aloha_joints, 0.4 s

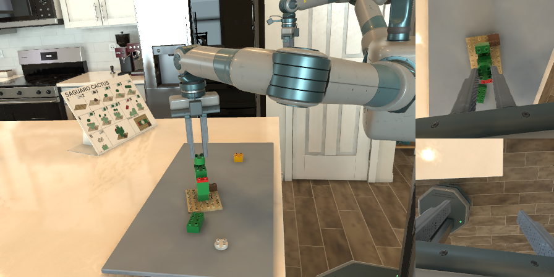R joints -12 127 23 116 -54 81 -145, 447 -402 277, 0 0 -100, 0 -100 0, 128. L joints 119 62 -113 101 -76 90 -25, 569 426 165, 0 -1 -100, -88 -48 0, 24. Torso joints 712. Base. Camera 199 1246 537, 36 -87 -35, -93 -36 -7
[2.078, 1.079, -1.967, 1.766, -1.329, 1.575, -0.434, 0.19, -0.207, 2.212, 0.409, 2.031, -0.943, 1.420, -2.529, 1.00, 0.712, 0.000, 0.000, 0.000]

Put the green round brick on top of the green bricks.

[2.075, 1.081, -1.967, 1.770, -1.332, 1.574, -0.437, 0.00, -0.206, 2.211, 0.409, 2.032, -0.944, 1.420, -2.528, 1.00, 0.712, 0.000, 0.000, 0.000]
